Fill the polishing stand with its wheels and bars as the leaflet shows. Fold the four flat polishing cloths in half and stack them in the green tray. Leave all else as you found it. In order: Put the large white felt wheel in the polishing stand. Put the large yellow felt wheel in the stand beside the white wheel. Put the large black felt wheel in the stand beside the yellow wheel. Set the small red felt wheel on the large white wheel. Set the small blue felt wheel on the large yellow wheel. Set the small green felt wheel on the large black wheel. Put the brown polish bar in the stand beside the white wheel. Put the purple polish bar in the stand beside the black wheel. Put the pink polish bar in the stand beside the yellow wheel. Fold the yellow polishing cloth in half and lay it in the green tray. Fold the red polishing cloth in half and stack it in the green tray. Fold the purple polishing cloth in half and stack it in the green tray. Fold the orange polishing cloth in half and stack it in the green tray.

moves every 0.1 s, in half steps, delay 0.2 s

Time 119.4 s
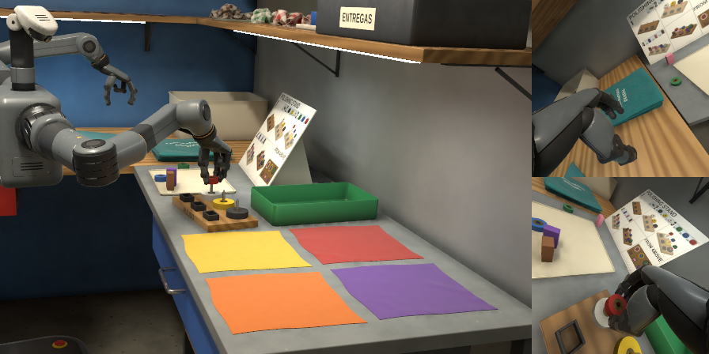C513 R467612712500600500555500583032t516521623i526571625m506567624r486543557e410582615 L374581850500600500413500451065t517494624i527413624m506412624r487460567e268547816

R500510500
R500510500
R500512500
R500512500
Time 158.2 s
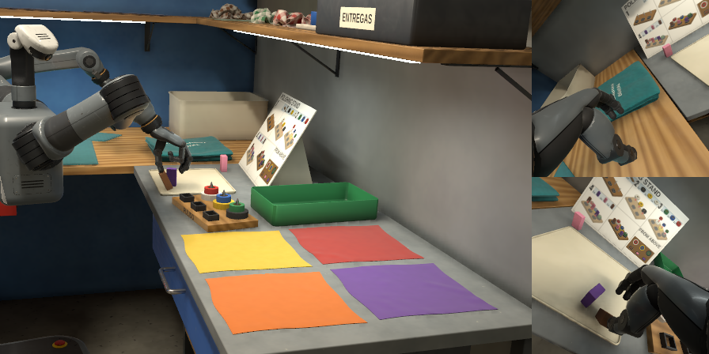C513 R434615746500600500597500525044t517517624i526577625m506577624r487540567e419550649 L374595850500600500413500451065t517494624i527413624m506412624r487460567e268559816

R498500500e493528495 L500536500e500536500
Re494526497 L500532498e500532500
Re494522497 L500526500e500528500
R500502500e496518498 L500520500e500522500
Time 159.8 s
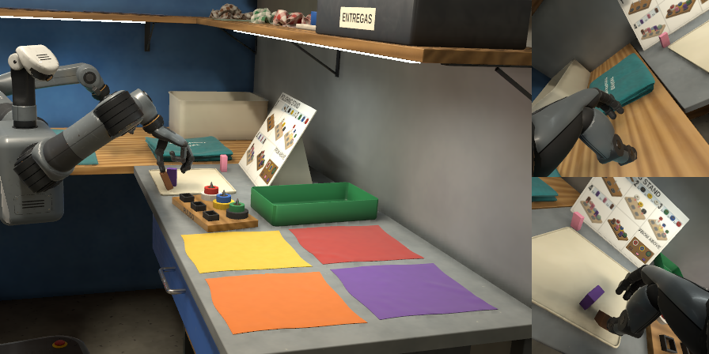C513 R435615747500600500597500525044t517516624i526577625m506577624r487540567e416559648 L374607850500600500413500451065t517494624i527413624m506412624r487460567e268573816

R510502503e496492502
R510502503e496494503
R510504501e498496502
R508504501
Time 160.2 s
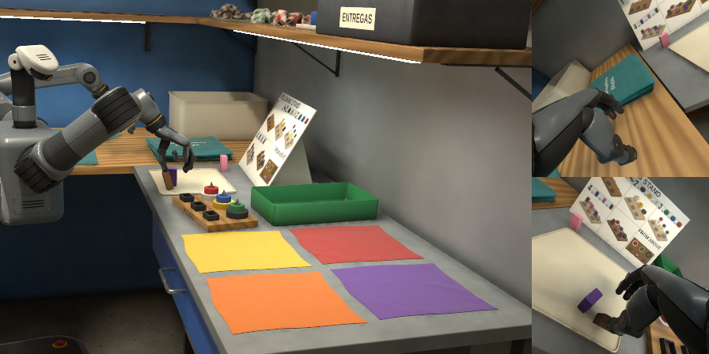C513 R437615747500600500597500525044t517516624i526577625m506577624r487540567e415557648 L374607850500600500413500451065t517494624i527413624m506412624r487460567e268573816

R506504501
hold
Rt500502500
hold
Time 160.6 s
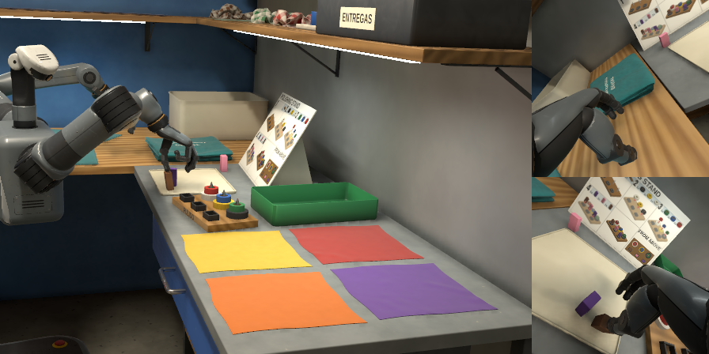C513 R438615747500600500597500525044t517516624i526577625m506577624r487540567e414557649 L374607850500600500413500451065t517494624i527413624m506412624r487460567e268573816

hold
R504504500
R506504501
R506504501
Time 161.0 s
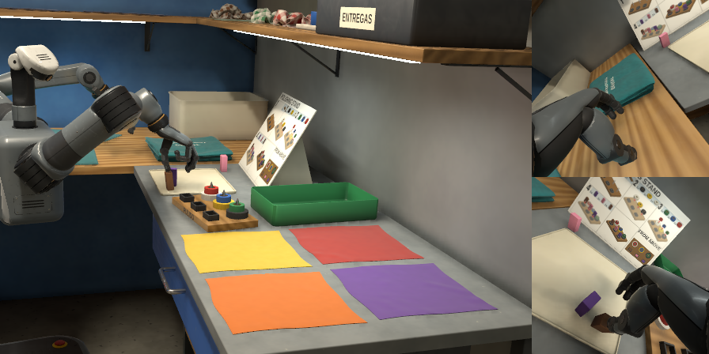C513 R439615747500600500597500525043t517518624i526577625m506577624r487540567e414557649 L374607850500600500413500451065t517494624i527413624m506412624r487460567e268573816

R506502501t500499500
R504500500
R502496500t499498500
R500492500
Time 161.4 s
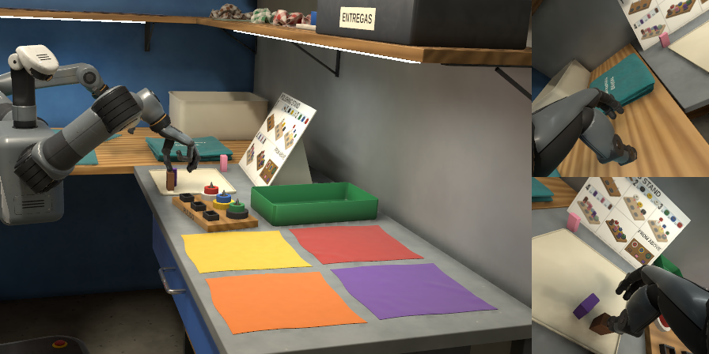C513 R440615748500600500597500525042t517518624i526577625m506577624r487540567e414557649 L374607850500600500413500451065t517494624i527413624m506412624r487460567e268573816

R500490500
R496490498
R492492497
R482496496
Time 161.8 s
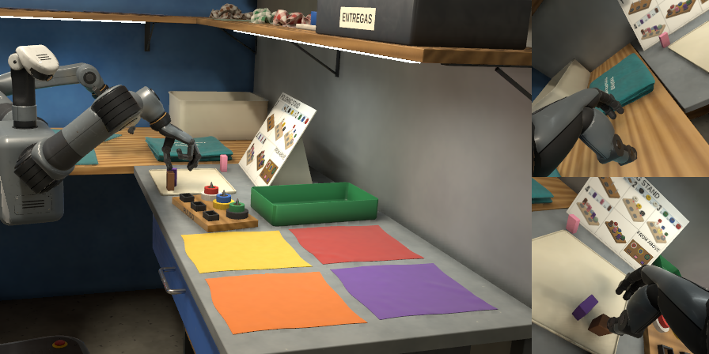C513 R440613748500600500597500525044t516517624i526577625m506577624r487540567e414557649 L374607850500600500413500451065t517494624i527413624m506412624r487460567e268573816

R476498495
R475498493
R479500493
R486502496
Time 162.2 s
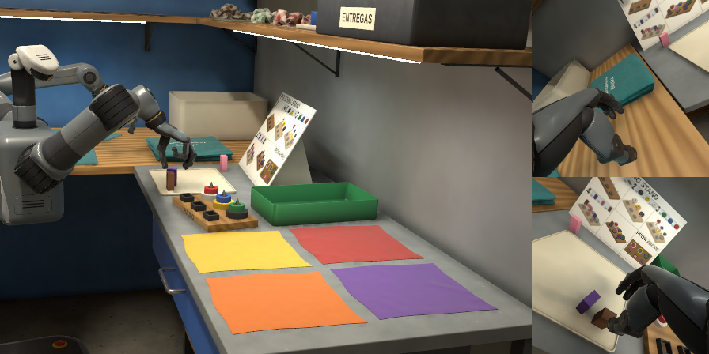C513 R436612747500600500597500525044t516517624i526577625m506577624r487540567e413556648 L374607850500600500413500451065t517494624i527413624m506412624r487460567e268573816

hold
R500500500
hold
R500500500
R500508500500498500500
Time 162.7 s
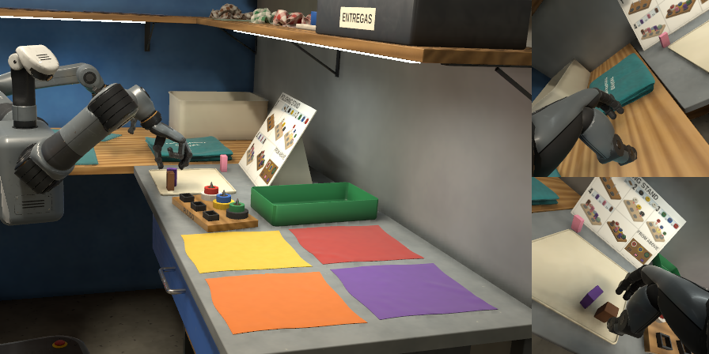C513 R434612746500600500597500525044t516517624i526577625m506577624r487540567e413556647 L374607850500600500413500451065t517494624i527413624m506412624r487460567e268573816

R500518502
R500528502502496500500
R500534502502492500500
R500528502
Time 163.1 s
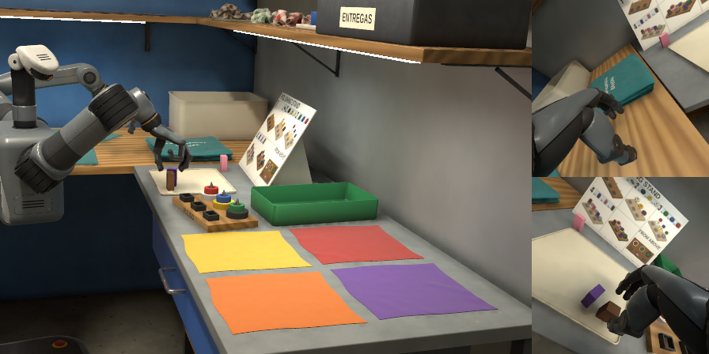C513 R434615746500600500597500526044t516517624i526577625m506577624r487540567e413556648 L374607850500600500413500451065t517494624i527413624m506412624r487460567e268573816

R500518500500496500500e496494502
hold
hold
hold
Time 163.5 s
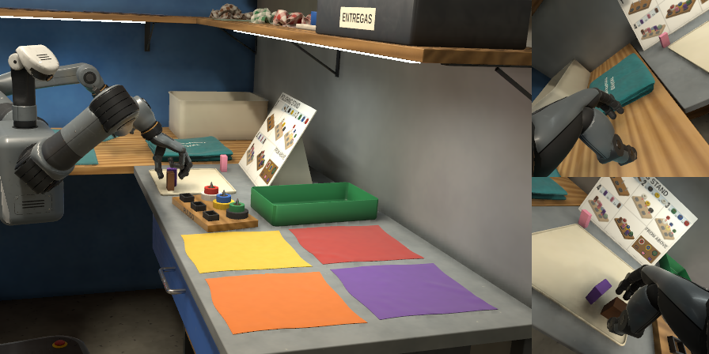C513 R434620746500600500595500530044t516517624i526577625m506577624r487540567e413556647 L374607850500600500413500451065t517494624i527413624m506412624r487460567e268573816

hold
Rt500505500i500495500m500496500
R500500500
Rm500496500
Rt500504500i500496500m500496500
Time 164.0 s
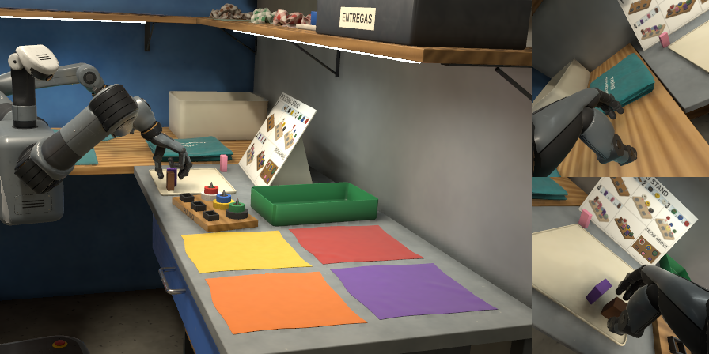C513 R433620746500600500595500530040t516518624i526575625m506575624r487540567e413556647 L374607850500600500413500451065t517494624i527413624m506412624r487460567e268573816

Rt500504500i500496500m500496500
Ri500496500m500496500
Rt500504500i500496500m500496500
Rt500504500i500496500m500496500
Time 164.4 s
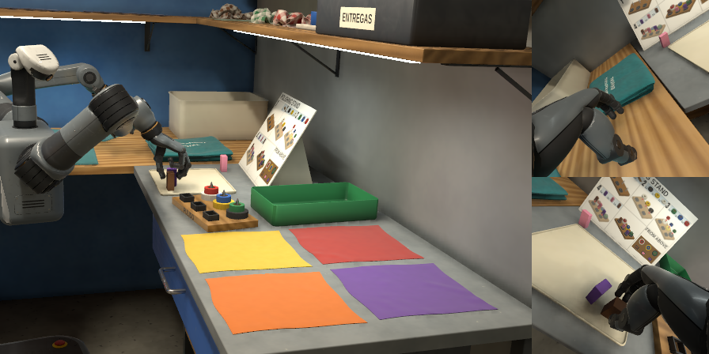C513 R434620747500600500595500530030t516523624i526570624m506570624r487540567e413556647 L374607850500600500413500451065t517494624i527413624m506412624r487460567e268573816

Rt500504500i500496500m500496500
Rt500504500i500496500m500496500
Rt500504500i500496500m500496500
Rt500505500i500495500m500496500
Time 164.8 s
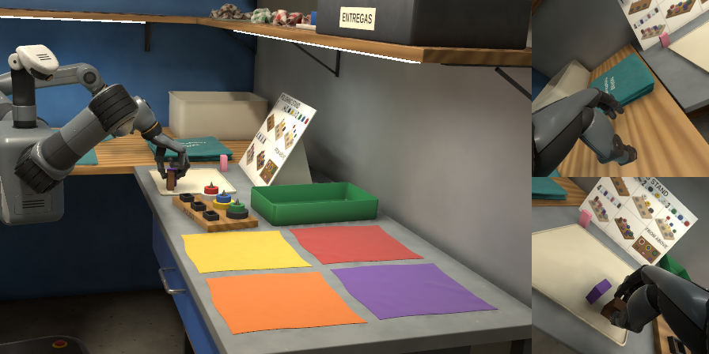C513 R434620746500600500595500530022t516527624i525566625m506566624r487540567e413556647 L374607850500600500413500451065t517494624i527413624m506412624r487460567e268573816

Rt501500500i500495500m500496500
Rt501505499i500499500m500499500
Rt501511497i500497499m500497499r500500498
Rt501518495i500495498m500496498r500500497
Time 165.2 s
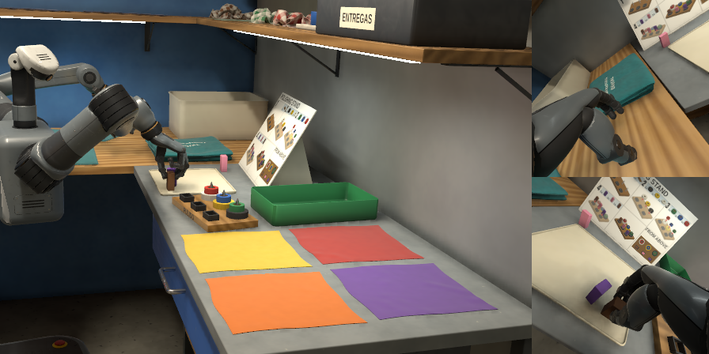C513 R434620747500600500595500530017t517528624i525562625m506562625r487540567e413556647 L374607850500600500413500451065t517494624i527413624m506412624r487460567e268573816

Ri499493497m500494497
Rt502517495i499491497m500492497r500500497
Rt502516495r500500497
hold
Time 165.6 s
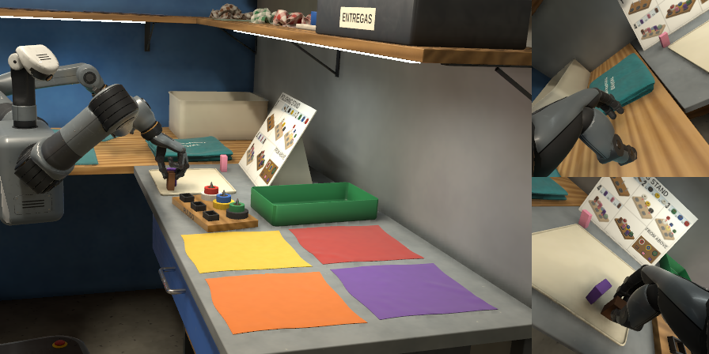C513 R434620747500600500595500530015t516531623i525563625m506563625r487540564e413556647 L374607850500600500413500451065t517494624i527413624m506412624r487460567e268573816

Rm500492497r500500497
R500490500
R500474500
R501452492r500501498
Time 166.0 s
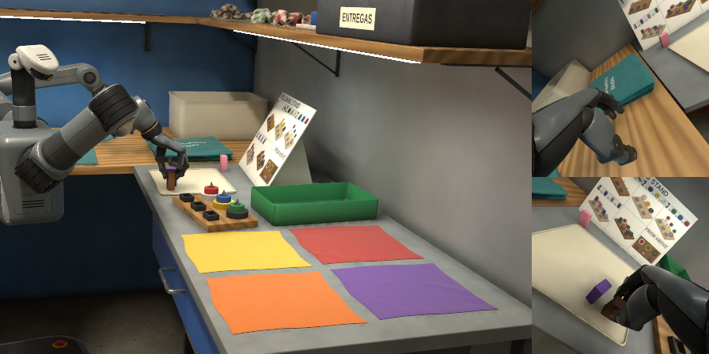C513 R434620746500600500595500530015t516531623i525562625m506562625r487540560e413556647 L374607850500600500413500451065t517494624i527413624m506412624r487460567e268573816

R506434481500498500500
R512434463500496500500
R521448446500494500500r500501498
R528466433498494500500
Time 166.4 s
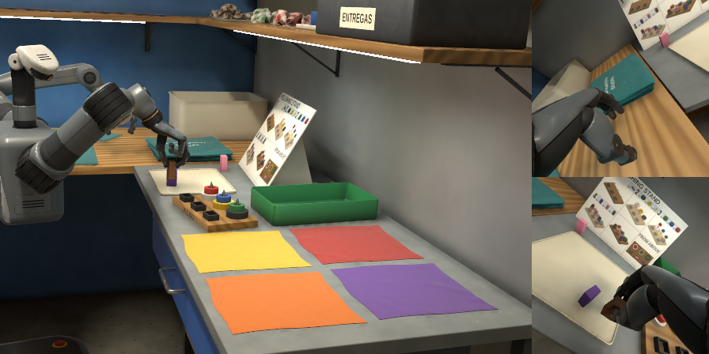C513 R435609744500600501595500531015t516531623i525562625m506562625r487541558e411555644 L374607850500600500413500451065t517494624i527413624m506412624r487460567e268573816

R531486425498492500500
R532496421500492500500
R532500421500492500500
R532500421498492500500
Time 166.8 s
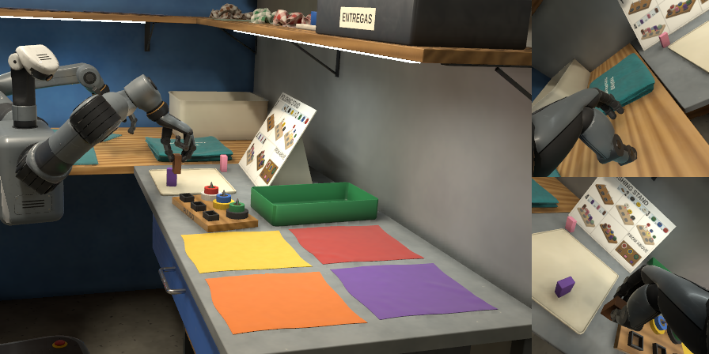C513 R441603729500600500593500536015t516531623i525562625m506562625r487542556e406561630 L374607850500600500413500451065t517494624i527413624m506412624r487460567e268573816

R532500421498492500500
R529506427500492500500
R526514437500492498500
R518522454
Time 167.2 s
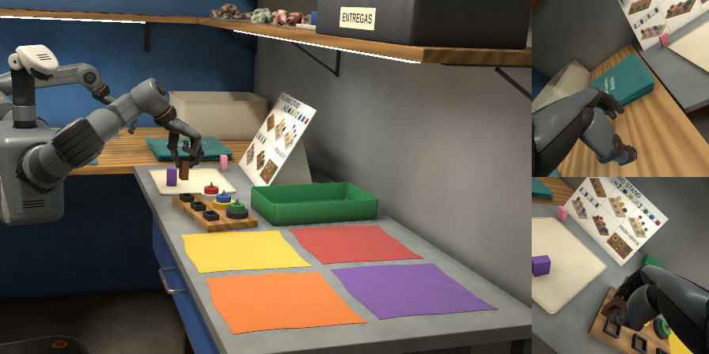C513 R448603712500600500591500542015t516531623i525562625m506562625r487542556e400572616 L374607850500600500413500451065t517494624i527413624m506412624r487460567e268573816

R509528477498498500500
R503522494
hold
hold
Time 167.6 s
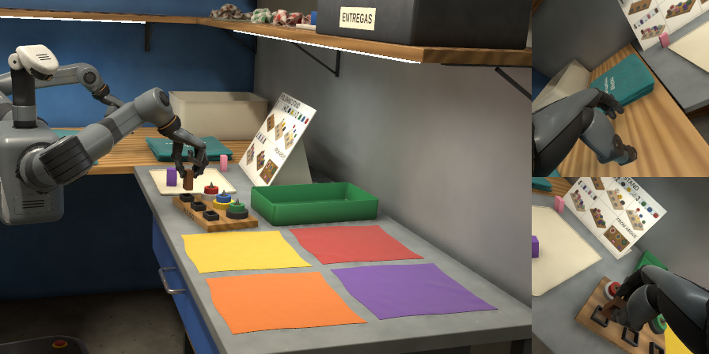C513 R451608704500600500589500545015t516531623i525562625m506562625r487542556e395580610 L374607850500600500413500451065t517494624i527413624m506412624r487460567e268573816

R500500500
hold
R500502500
R498504500
R496506502
R496510502
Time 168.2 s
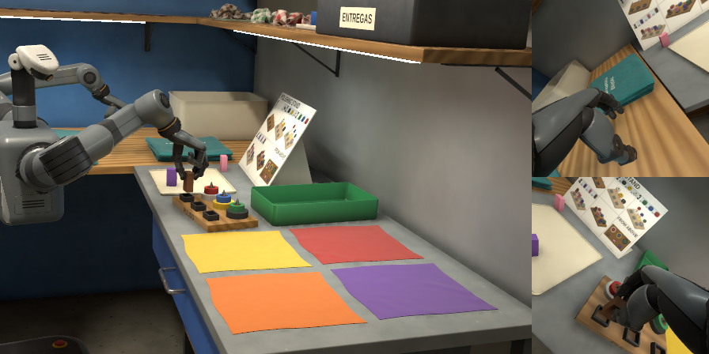C513 R451609704501600500589500545015t516531623i525562625m506562625r487542556e395580610 L374607850500600500413500451065t517494624i527413624m506412624r487460567e268573816

R498512502
R500510500
R500510500
R500510500
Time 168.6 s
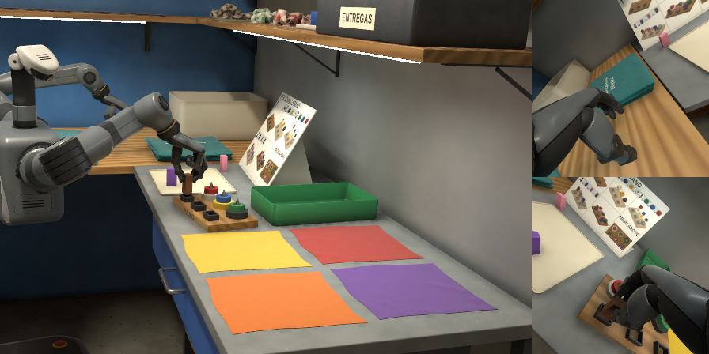C513 R450611704501600500589500545015t516531623i525562625m506562625r487542556e395581609 L374607850500600500413500451065t517494624i527413624m506412624r487460567e268573816

R500510500
R500512500
R500512500
R500508500
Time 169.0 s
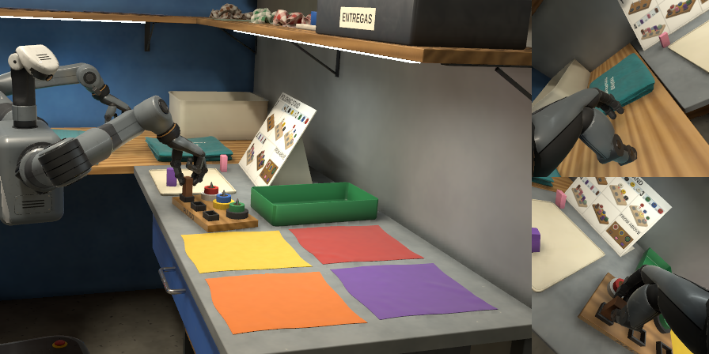C513 R451613704501600500589500545015t516531623i525562625m506562625r487542556e395581609 L374607850500600500413500451065t517494624i527413624m506412624r487460567e268573816

R500504500
hold
hold
Rt502514496i499492498r500501500
